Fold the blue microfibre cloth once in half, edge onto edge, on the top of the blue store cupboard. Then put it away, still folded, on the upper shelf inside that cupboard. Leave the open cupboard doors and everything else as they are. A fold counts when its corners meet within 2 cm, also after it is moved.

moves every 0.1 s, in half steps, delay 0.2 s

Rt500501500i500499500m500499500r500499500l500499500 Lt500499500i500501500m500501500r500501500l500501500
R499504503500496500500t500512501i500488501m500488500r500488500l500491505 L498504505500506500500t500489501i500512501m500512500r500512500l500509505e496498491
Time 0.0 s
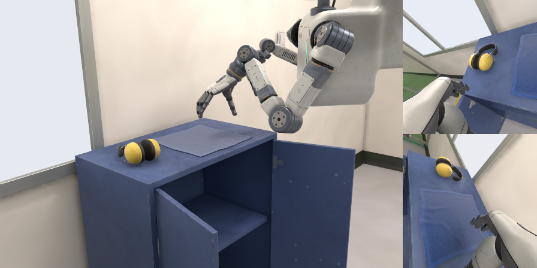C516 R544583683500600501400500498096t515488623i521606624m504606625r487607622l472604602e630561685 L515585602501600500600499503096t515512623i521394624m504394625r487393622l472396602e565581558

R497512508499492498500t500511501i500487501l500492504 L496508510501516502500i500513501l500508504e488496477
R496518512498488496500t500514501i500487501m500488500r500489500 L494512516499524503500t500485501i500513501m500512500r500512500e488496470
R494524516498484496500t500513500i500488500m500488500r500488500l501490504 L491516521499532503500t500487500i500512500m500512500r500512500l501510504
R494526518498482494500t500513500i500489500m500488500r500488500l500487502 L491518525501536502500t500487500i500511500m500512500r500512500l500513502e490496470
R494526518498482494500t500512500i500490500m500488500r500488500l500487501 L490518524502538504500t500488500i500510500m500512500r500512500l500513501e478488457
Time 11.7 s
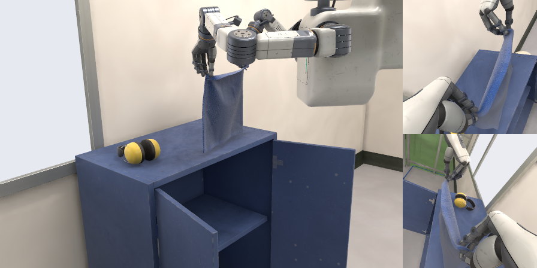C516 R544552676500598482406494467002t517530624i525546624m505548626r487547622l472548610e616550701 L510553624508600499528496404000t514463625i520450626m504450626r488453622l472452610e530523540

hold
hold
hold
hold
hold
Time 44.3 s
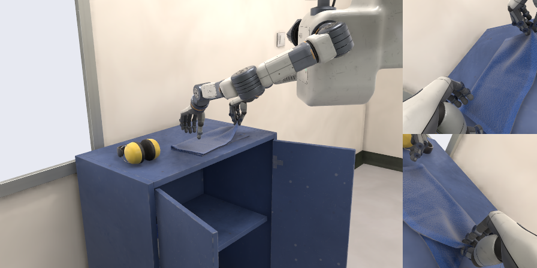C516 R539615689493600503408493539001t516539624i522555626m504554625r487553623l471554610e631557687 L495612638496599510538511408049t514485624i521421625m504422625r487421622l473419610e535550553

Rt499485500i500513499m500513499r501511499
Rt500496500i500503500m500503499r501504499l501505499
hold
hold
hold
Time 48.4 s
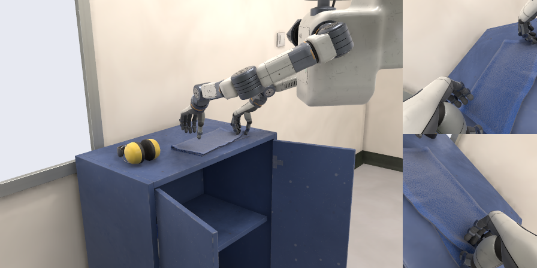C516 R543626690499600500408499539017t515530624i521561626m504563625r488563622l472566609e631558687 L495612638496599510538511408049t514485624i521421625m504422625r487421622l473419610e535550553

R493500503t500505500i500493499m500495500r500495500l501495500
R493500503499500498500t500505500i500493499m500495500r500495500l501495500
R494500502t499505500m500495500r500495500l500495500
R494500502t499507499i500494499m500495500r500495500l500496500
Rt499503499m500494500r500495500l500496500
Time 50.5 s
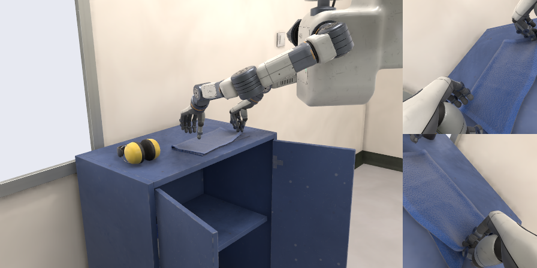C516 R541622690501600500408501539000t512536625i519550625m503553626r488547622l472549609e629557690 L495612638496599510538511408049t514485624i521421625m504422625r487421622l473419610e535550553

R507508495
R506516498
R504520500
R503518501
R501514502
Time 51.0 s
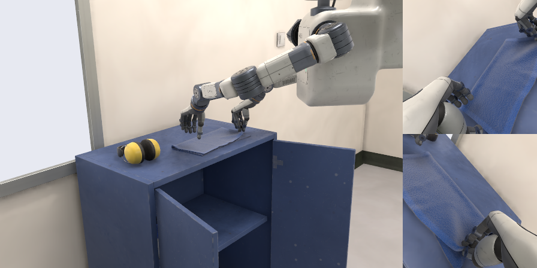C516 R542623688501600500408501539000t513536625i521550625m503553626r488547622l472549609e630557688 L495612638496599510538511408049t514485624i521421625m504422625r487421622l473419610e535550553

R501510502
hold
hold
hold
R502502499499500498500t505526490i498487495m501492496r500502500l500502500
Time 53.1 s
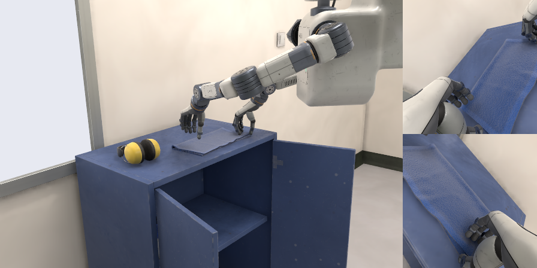C516 R547625687506600497408507539033t515523625i521571626m504572625r488570622l473573609e632556688 L495612638496599510538511408049t514485624i521421625m504422625r487421622l473419610e535550553

R502464499505500513500
R502458499506500515500
R502460499505500513500e530500468
R502474499503500507500e521506472
hold
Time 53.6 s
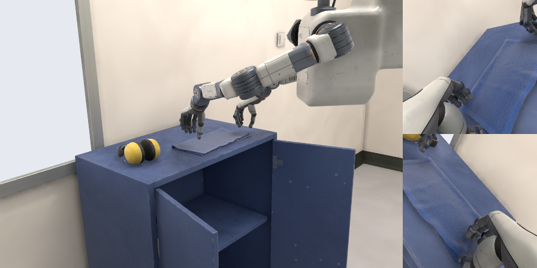C516 R547616687497600501408497539032t515523625i521570626m504571626r488570622l473573609e637554685 L495612638496599510538511408049t514485624i521421625m504422625r487421622l473419610e535550553

hold
hold
hold
R478494488501492502500t500495500i500506500m500505500r500506500l500506500e488520496 L500492478
R452486474502482506500t500492500i500509500m500508500r500509500l500508500e470530506 L500484454498500501500
R432478461501474508500 L497478432498498501500
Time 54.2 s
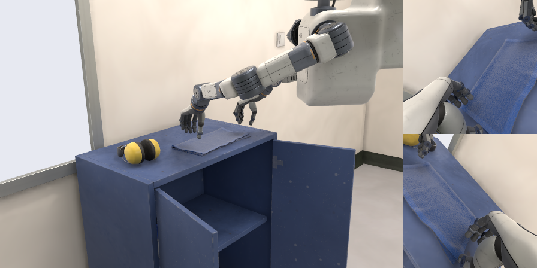C516 R547614686495600502408495539032t515523625i521570626m504571626r488570622l473573609e638556681 L495612638496599510537511408049t514485624i521421625m504422625r487421622l473419610e535550552

R424476454501468508500 L498474423
R417474452502466510500i500501500 L498470416498498501500e504476420
R417474452502466510500 L499472416
R415472451500466511500 L499472414496500500500
R417474452498466512500 L500472418
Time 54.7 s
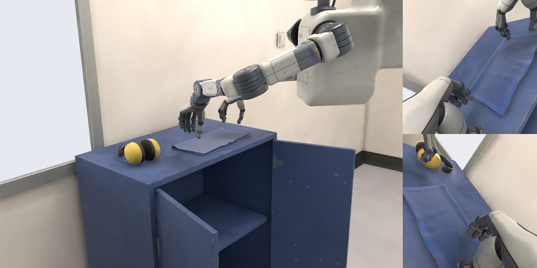C516 R527608675487599502402487513048t515515625i521579626m504579626r487579622l472580609e621561692 L495605618494599509539510408049t514485624i521421625m504422625r487421622l473419610e536545531

R424480454498466510500 L500472422498500501500
R431486455499466507500 L501474424498498501500
R440494456500464504500 L502476428
R452502457499464503500 L505476435498498501500e526476452
R466512460498466501500 L508478440496498502500
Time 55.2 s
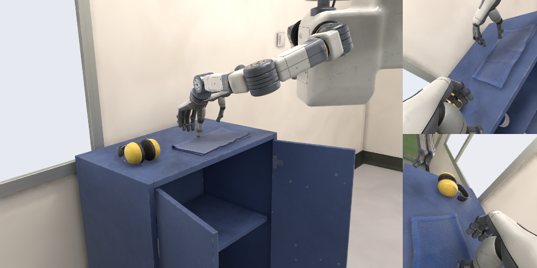C516 R508603664481598497403480484048t515515625i521579626m504579626r487579622l472580609e602560699 L495598598493600507539509408049t514485624i521421625m504422625r487421622l473419610e541541517

R477520460499466498500 L508480447
R486530462502466495500 L509482455497498499500
R492534464504466494500 L509482459498496501500
R496536465504466494500 L509482459496496502500
R498534464504466494500 L511482459496496502500
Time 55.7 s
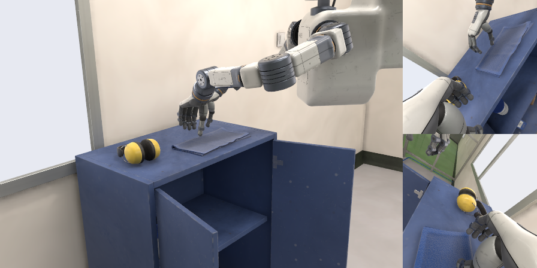C516 R499607653484598492413482454048t515515625i521579626m504579626r487579622l472580609e586558700 L496593583492600505541507409049t514485624i521421625m504422625r487421622l473419610e548536506

R499534466504468494500 L512482460
R498530468505470496500 L510484466498498501500
R499522477504476498500 L506488474
R498516486504484498500 L506492482500498500500
R499508492 L502496490
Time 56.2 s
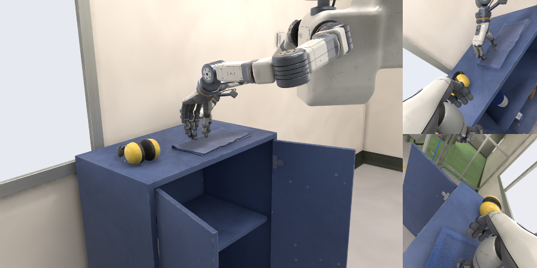C516 R498616643493599493432490428048t515515625i521579626m504579626r487579622l472580609e576562694 L499587571490599502544506410049t514485624i521421625m504422625r487421622l473419610e556532498

R500502496500498500500
R500500500
hold
R499502503
R499514503
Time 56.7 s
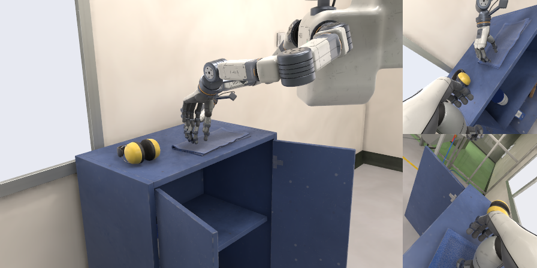C516 R498618642494600493436491424048t515515625i521579626m504579626r487579622l472580609e574563693 L500587570490599502544506411049t514485624i521421625m504422625r487421622l473419610e557532497

R499526503
R500532504500498500500
R498532505
R499530503500498500500
R499528503500498500500
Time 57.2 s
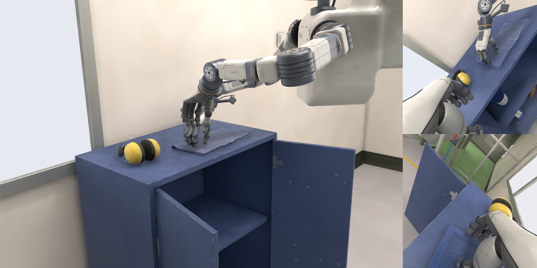C516 R498623643494600493436491424048t515515625i521579626m504579626r487579622l472580609e574565691 L500587570490600502544506411049t514485624i521421625m504422625r487421622l473419610e557532497

R499518503
hold
Rt498500500
R503514501
Rt497500500
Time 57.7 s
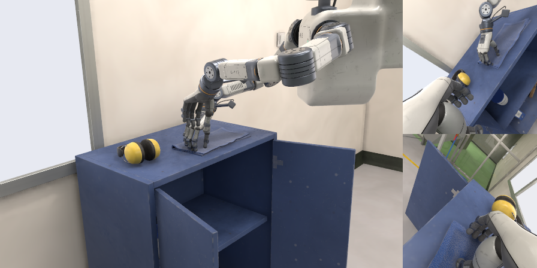C516 R497626643494600493437491423049t517515624i521579626m504579626r487579622l472580609e574566690 L500586570490599502544506411049t514485624i521421625m504422625r487421622l473419610e557532497

Rt497505500i500495500m500495500r500495500l500496500
R503510503t498505501
R504508505i500495500m500495500r500495500l500496500
R505508507t499504500i500494500m500494500r500494500l500496500
R507508506t499505500i500494500m500494500r500494500l500496500
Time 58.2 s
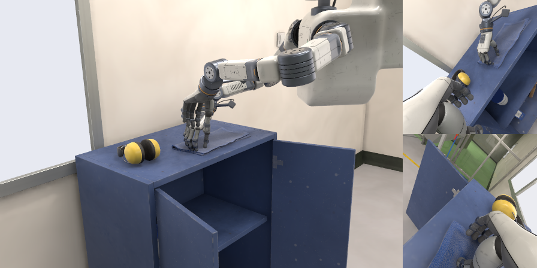C516 R498626644494600494437492423041t516518625i521574626m504574626r488574622l472577609e574566690 L500587570490599502544506411049t514485624i521421625m504422625r487421622l473419610e557532497

R507508506t498505500i500494500m500494500r500494500l500496500
R504508505i500494500m500494500r500494500l500495500
R504508505t499504500i500494500m500494500r500494500l500495500
R505508507t499505500i500494500m500494500r500494500l500495500
R505508507t499505500i500494500m500494500r500494500l500495500
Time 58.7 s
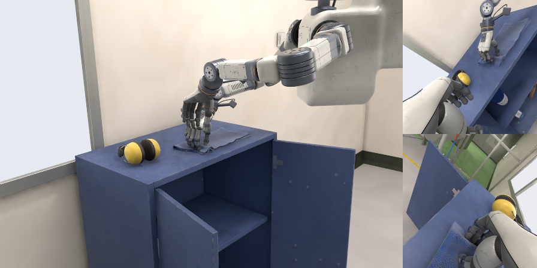C516 R499626645494600493437491423028t516524625i521566626m504566626r488566622l472570609e575565691 L500587570490599502544506411049t514485624i521421625m504422625r487421622l473419610e557532497

R505508507t499504500i500493500m500494500r500494500l500494500
R504508505t499505500i500493500m500494500r500494500l500494500
R504508505t499505500i500493499m500494499r500494499l500494500
R507508506t499505500i500492499m500494499r500494499l500494500
R508508508t499506500i500492499m500494500r500494500l500494500
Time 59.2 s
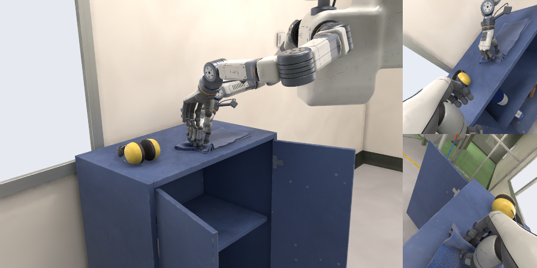C516 R500626646494600493437491423012t516530625i521557626m504557626r487556622l472561609e576565692 L500587570490599502544506411049t514485624i521421625m504422625r487421622l473419610e557532497

R508508508t499506500i500493499m500494500r500495500l501494500
R508508508i500498498m500494499r500495500l501494500
Rt499506498i499495498m500497498r500496500l501494500
R504508505t500514495i499489496m500495497
Rt501522493i498484495m501493497
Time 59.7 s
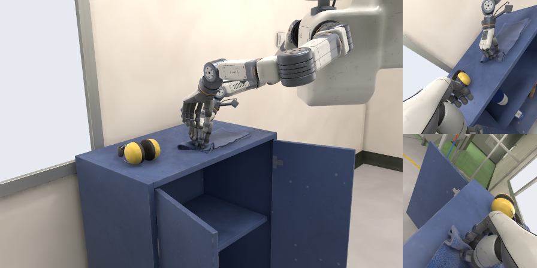C516 R500626647493600493437490423007t516532626i521555626m504553627r487549622l473552610e577564693 L500587570490599502544506411049t514485624i521421625m504422625r487421622l473419610e557532497

Rt502526490i498482493m501491496
hold
Rt502526490
hold
R501504502
R503482503497498499500
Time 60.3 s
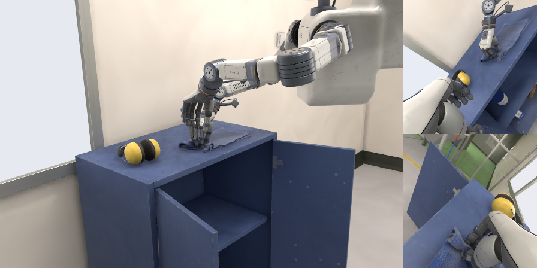C516 R501626647494600493437490423004t514533625i517553626m504552626r487548622l473549610e577564693 L500587570490599502544506411049t514485624i521421625m504422625r487421622l473419610e557532497

R503454503496494500500
R501430502492492501500
R501420502492492501500
R501418502492492501500
R501420502490494502500
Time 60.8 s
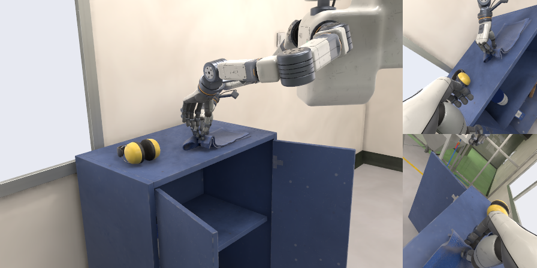C516 R501615648494599489441487421004t514534625i517553626m504552626r487548622l473549610e578561696 L500587570490600502544506411049t514485624i521421625m504422625r487421622l473419610e557532497

R501420502490494502500
R501422502492496501500
R501420502490500502500
R501420502490502502500
R501422502489504500500
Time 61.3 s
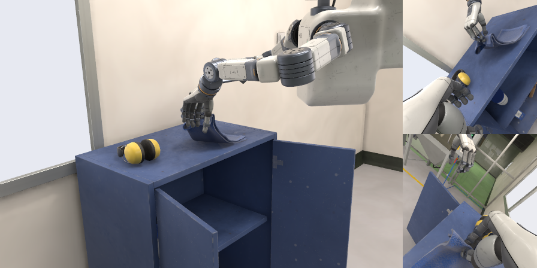C516 R502593648492598481445480419004t514534625i517553626m504552626r487547622l473549610e578553701 L500587570490600502544506411049t514485624i521421625m504422625r487421622l473419610e557532497

R501420502490508502500
R504422498490508502500
R504422494488508503500
R510432476489504505500
R518444456489500505500
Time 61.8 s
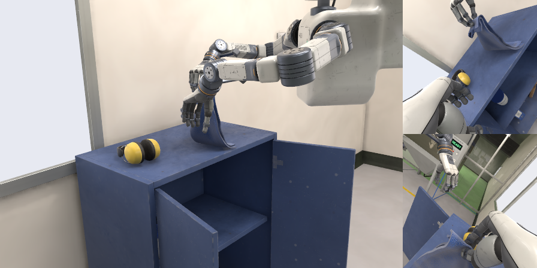C516 R502569647488595471441470425004t514534625i517553626m504552626r487547622l473549610e580543706 L500587570490600502544506411049t514485624i521421625m504422625r487421622l473419610e557532497

R525462440491496504500
R526476433492492506500
R527488426492490506500
R529496423493490503500
R529500425493488503500
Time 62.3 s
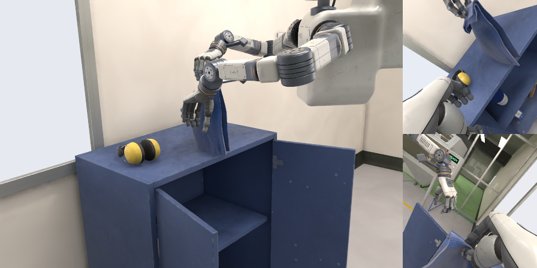C516 R508560631485592463446461425004t515534625i517554626m504552626r487547622l473549610e579544705 L500587570490600502544506411049t514485624i521421625m504422625r487421622l473419610e557532497

R529500425493488505500
R530502427493490505500
R528502428494490502500
R527502426494490502500
R527506426495490504500
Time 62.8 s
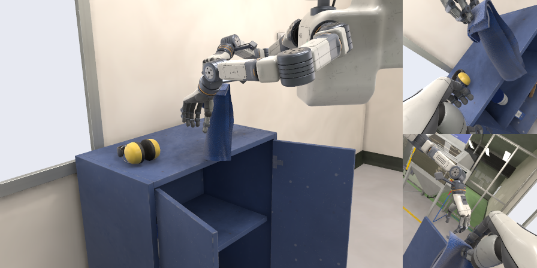C516 R516561610487589457455456422003t515534625i517554626m504552626r487547622l473549610e571553699 L500587570490600502544506411049t514485624i521421625m504422625r487421622l473419610e557532497

R528518428
R526530433
R522546439503508501500
R515562453506516500500
R508574468510524498500
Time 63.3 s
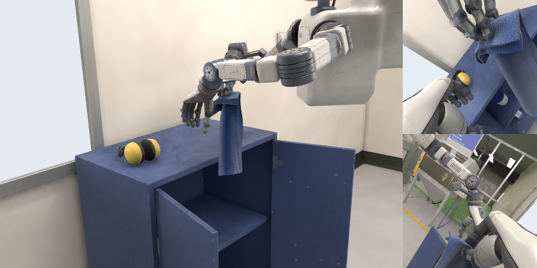C516 R522566593487588455458454422003t515535625i517554626m504552626r487547622l473549610e565561689 L500587570490600502544506411049t514485624i521421625m504422625r487421622l473419610e557532497

R500582485514530496500
R494586496515532494500
R490584502517532493500
R489584505516532491500
R490582506514532492500
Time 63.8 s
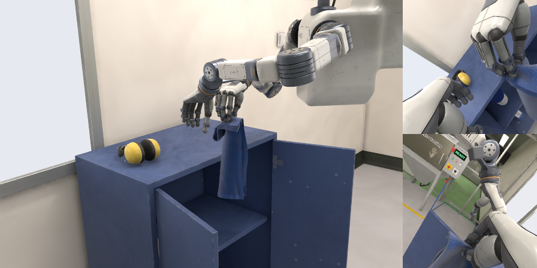C516 R523587587482593469438465430004t514534625i517554626m504552626r487547622l473549610e572575678 L500587570490600502544506411049t514485624i521421625m504422625r487421622l473419610e557532497

R492584506513534490500
R491582504513534490500
R489580505512532488500e525522457
R489574505511528489500e517516463
R493556503508522492500e514512470
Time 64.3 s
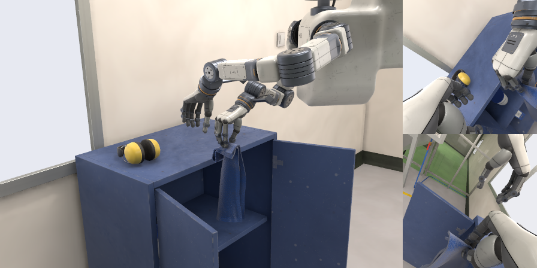C516 R520612590485598488415481451004t513534625i517553626m504552626r487547622l473549610e583585664 L500587570490600502544506411049t514485624i521421625m504422625r487421622l473419610e557532497

R496536502505514496500
R498516501501508497500
hold
hold
hold
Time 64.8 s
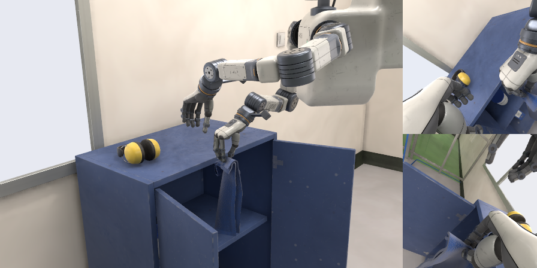C516 R519621591488599493409487462004t513534625i517553626m504552626r487547622l473549610e585586659 L500587570490600502544506411049t514485624i521421625m504422625r487421622l473419610e557532497

hold
R498500501
hold
hold
hold
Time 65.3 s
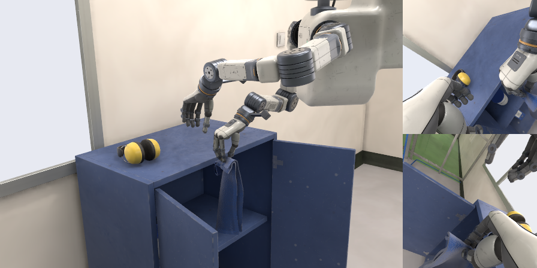C516 R519621591488599493409486461004t513534625i517553626m504552626r487547622l473549610e585586659 L500587570490600502544506411049t514485624i521421625m504422625r487421622l473419610e557532497

hold
hold
hold
hold
hold
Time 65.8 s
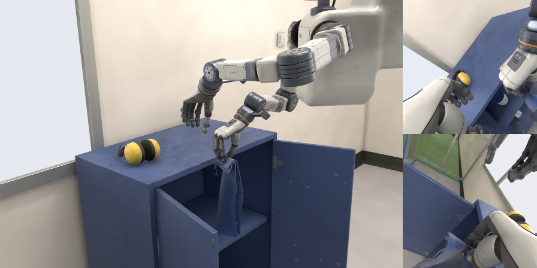C516 R519621591488599493409486461004t513534625i517553626m504552626r487547622l473549610e585586659 L500587570490600502544506411049t514485624i521421625m504422625r487421622l473419610e557532497

hold
hold
hold
hold
hold
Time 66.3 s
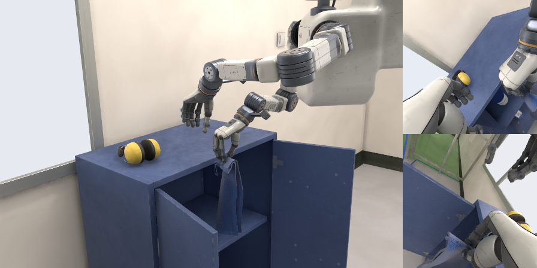C516 R519621591488599493409486461004t513534625i517553626m504552626r487547622l473549610e585586659 L500587570490600502544506411049t514485624i521421625m504422625r487421622l473419610e557532497

hold
hold
hold
hold
hold
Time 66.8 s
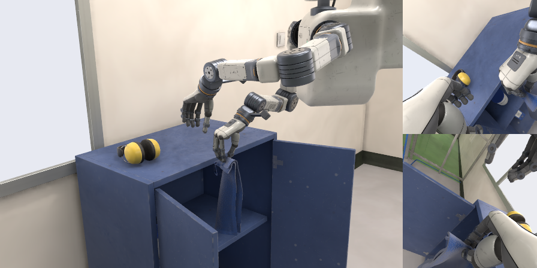C516 R519621591488599493409486461004t513534625i517553626m504552626r487547622l473549610e585586659 L500587570490600502544506411049t514485624i521421625m504422625r487421622l473419610e557532497

hold
hold
hold
hold
hold
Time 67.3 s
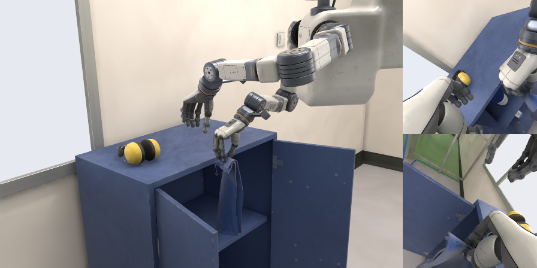C516 R519621591488599493409486461004t513534625i517553626m504552626r487547622l473549610e585586659 L500587570490600502544506411049t514485624i521421625m504422625r487421622l473419610e557532497

hold
hold
hold
hold
hold
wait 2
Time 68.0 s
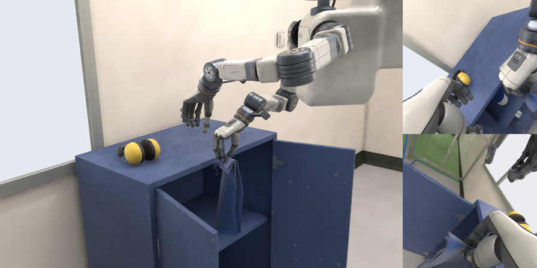C516 R519621591488599493409486461004t513534625i517553626m504552626r487547622l473549610e585586659 L500587570490600502544506411049t514485624i521421625m504422625r487421622l473419610e557532497

hold
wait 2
L500502500
R500506500e499506498 L500508500e498500501
R500514500e499514498 L500514500e498508501
R500520500e499522498 L500520500e498520501
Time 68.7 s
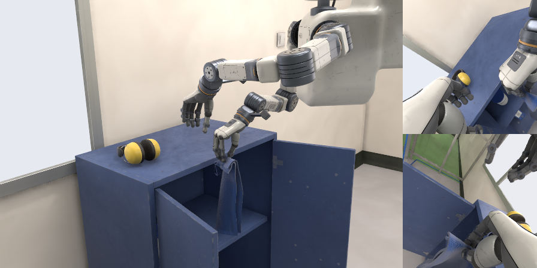C516 R519621591488599493409486461004t513534625i517553626m504552626r487547622l473549610e585586659 L500587570490600502544506411049t514485624i521421625m504422625r487421622l473419610e557532497

R500524500e497528499 L500526500e498528501
R500530500e498534501 L500532500e498532501
R500538500e500540500 L500538500e498538501
R500544500e500542500 L500542500e498544501
R500550500e502542499 L500548500e498546501
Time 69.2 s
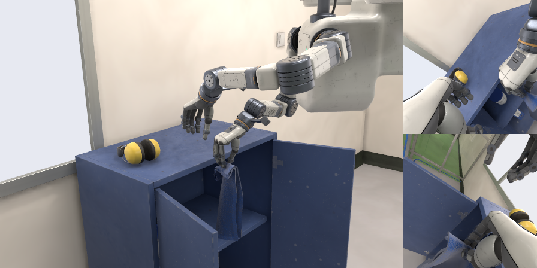C516 R519627591488599493409486461004t513534625i517553626m504552626r487547622l473549610e585593659 L500593570490600502544506410049t514485624i521421625m504422625r487421622l473419610e557537497

R500552500e502542499 L500552500e499548503
R500548500e502542499 L500550500e498546501
R500542500e500542500 L500542500e498542501
R500542500e500542500 L500542500e498542501
R500542500e500542500 L500542500e500542500
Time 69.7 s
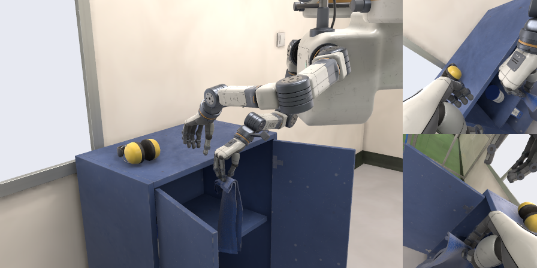C516 R519640591488599493409486461004t513534625i517553626m504552626r487547622l473549610e586604659 L500606570490600502544506410049t514485624i521421625m504422625r487421622l473419610e557550497

R500544500e500544500 L500544500e500544500
R500542500e500544500 L500542500e500542500
R500540500e500542500 L500540500e500542500
R500540500e500540500 L500540500e500542500
R500540500e500540500 L500540500e500540500
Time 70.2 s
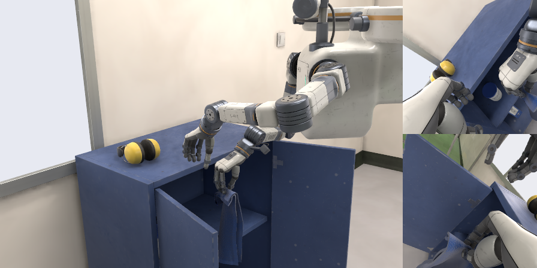C516 R519652591488599493409486461004t513534625i517553626m504552626r487547622l473549610e586616659 L500618570490600502544506411049t514485624i521421625m504422625r487421622l473419610e557561497

R500540500e500542500 L500540500e500540500
R500542500e500542500 L500542500e500542500
R500542500e500542500 L500542500e500542500
R500540500e500542500 L500540500e500540500
R500538500e500542500 L500540500e500540500
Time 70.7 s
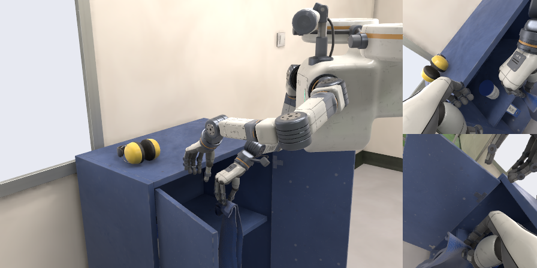C516 R519663591488599493409486461004t513534625i517553626m504552626r487547622l473549610e585627659 L500629570490600502544506410049t514485624i521421625m504422625r487421622l473419610e557572497

R500542500e500542500 L500542500e500542500
R500542500e500542500 L499542498e500542500
R500542500e500542500 L500542500e500542500
R500540500e500542500 L500540500e500542500
R500542500e500542500 L500542500e500542500
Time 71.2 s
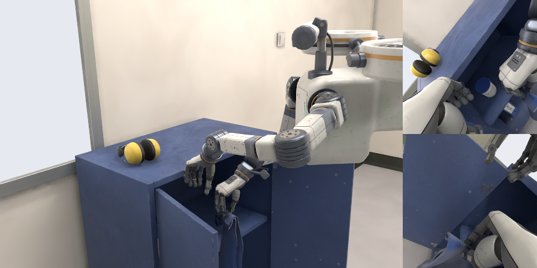C516 R519675591488599493409486461004t513534625i517553626m504552626r487547622l473549610e585638659 L499640570490600502544506410049t514485624i521421625m504422625r487421622l473419610e557584497

R500540500e500542500 L500542500e500542500
R500542500e500542500 L500544500e500542500
R500540500e500542500 L500540500e500542500
R500542500e500542500 L500540500e500542500
R500542500e500542500 L502542499e500542500
